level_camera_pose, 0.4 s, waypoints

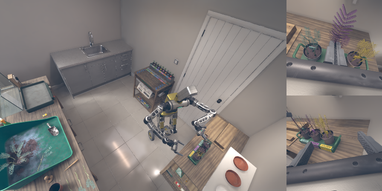R 567 1288 448, 91 26 -33, -35 0 -94, 110. L 865 1266 572, 59 43 -68, -76 0 -65, 3. Base. Camera 1475, 8 73 68, 99 -11 0
R642822362591526467465500406110 L716817393559543432424500435003 B500500500

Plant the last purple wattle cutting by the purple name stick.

L712818380559543432424500435006
